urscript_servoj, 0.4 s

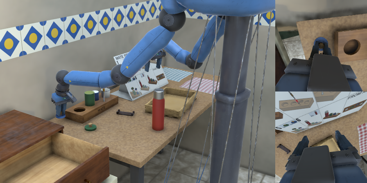R joints 5 24 90 0 -105 -2, 603 -260 179, 17 -1 -99, -5 -100 0, 94. L joints 24 35 53 8 -74 -30, 645 432 73, 27 -3 -96, -9 -100 0, 18. Torso joints 754. Base. Camera -860 1402 866, 65 -67 -36, -72 -69 0
servoj([0.0872, 0.4219, 1.5737, 0.0055, -1.8253, -0.0327]) # right
rq_move(0) # right
servoj([0.4133, 0.6046, 0.9199, 0.1370, -1.2903, -0.5267]) # left
rq_move(205) # left
set_torso([0.754])
set_base([0.000, 0.000, 0.0000])

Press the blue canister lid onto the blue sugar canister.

servoj([0.3498, 0.5543, 1.2198, 0.2087, -1.5365, -0.6842]) # left
rq_move(255) # left
set_base([0.000, 0.000, -0.0003])
